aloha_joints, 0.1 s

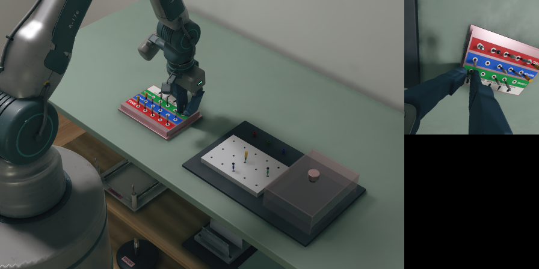R joints -1 40 117 12 15 -6, 542 28 40, 14 6 -99, 7 99 7, 12. Torso joints 202. Camera -487 -834 1081, 60 47 -64, 62 -78 1
[-0.026, 0.694, 2.040, 0.216, 0.270, -0.099, 0.13, 0.202]

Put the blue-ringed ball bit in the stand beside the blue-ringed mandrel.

[-0.026, 0.671, 2.041, 0.201, 0.292, -0.082, 0.13, 0.202]
